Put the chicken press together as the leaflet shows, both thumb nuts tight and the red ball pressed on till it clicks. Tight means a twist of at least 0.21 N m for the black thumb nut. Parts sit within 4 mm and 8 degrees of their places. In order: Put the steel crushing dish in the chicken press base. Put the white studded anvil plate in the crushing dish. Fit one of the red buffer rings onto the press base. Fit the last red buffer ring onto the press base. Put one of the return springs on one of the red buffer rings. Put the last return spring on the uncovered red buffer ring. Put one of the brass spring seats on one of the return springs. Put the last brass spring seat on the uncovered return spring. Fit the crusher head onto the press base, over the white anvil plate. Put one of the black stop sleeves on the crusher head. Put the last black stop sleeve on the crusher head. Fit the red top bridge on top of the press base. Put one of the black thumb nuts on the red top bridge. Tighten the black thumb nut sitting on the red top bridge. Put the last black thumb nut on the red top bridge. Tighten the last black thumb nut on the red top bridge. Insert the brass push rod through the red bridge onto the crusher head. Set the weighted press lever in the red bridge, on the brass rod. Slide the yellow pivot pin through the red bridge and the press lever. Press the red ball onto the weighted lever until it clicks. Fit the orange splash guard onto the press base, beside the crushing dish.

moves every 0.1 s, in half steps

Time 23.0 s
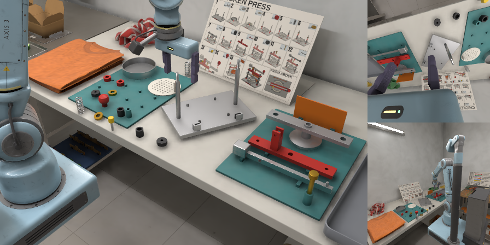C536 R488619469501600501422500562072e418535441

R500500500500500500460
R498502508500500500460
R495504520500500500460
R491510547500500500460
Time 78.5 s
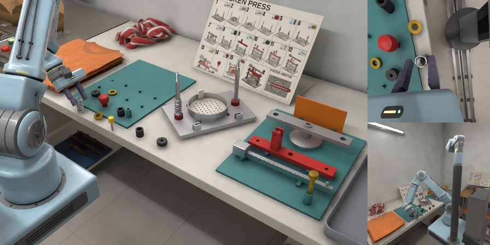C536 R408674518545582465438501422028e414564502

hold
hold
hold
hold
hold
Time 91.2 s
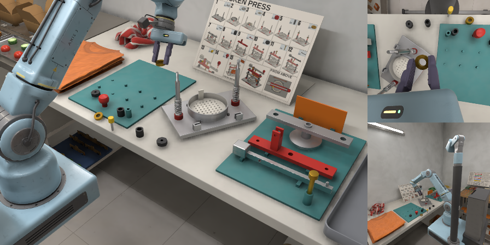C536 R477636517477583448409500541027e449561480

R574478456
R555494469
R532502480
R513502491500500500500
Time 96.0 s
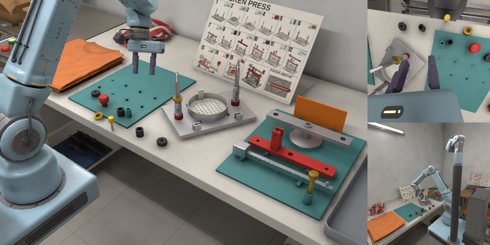C536 R461643512491588454405506530042e439552474

R402576497509490491500
R403576498509490491500
R403574498509490491500
R406572497509490491500
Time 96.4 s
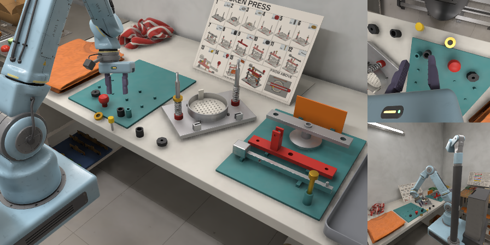C536 R436662511502592460403512522042e432552479

R412568498506490492500
R423560499506492492500
R445542500507494495500
R467524500
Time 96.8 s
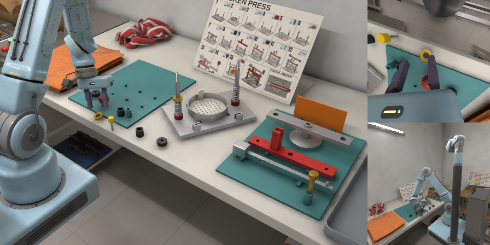C536 R422673511509593464403516517042e425555489

R485512499
hold
hold
hold
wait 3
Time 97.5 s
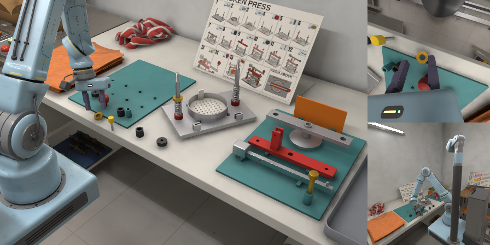C536 R420675511509593465403516517042e424556490

R499508497
R500518496500498500500
R501526498501498503500
R504528500
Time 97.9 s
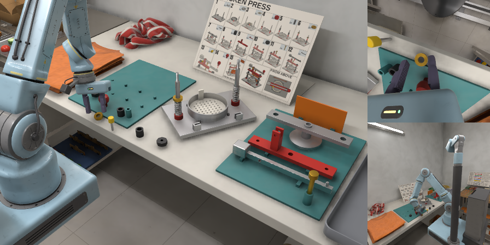C536 R420678510508593465402515517042e425558492

R508522502
R510510503
R506504501
hold
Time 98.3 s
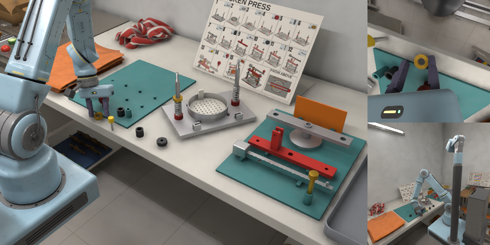C536 R422681511508593465402514517042e426560494

hold
R500500500500500500460
R500500500500500500460
R500500500500500500462
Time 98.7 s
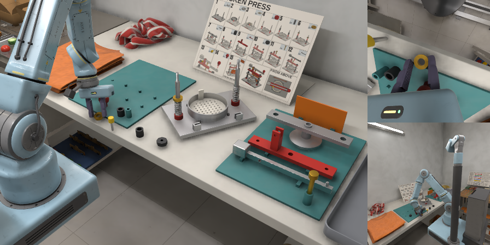C536 R422681511508593465402514517028e426560494

hold
hold
hold
R500486500
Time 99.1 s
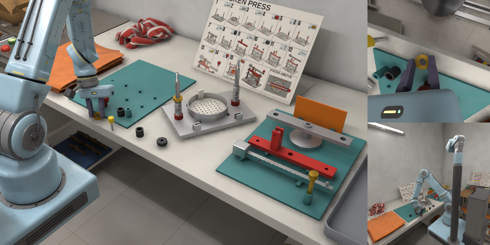C536 R422681511508593465402514517027e426560494

R502472501
R509458500500498500500
R523450502497496501500
R544448505496494503500
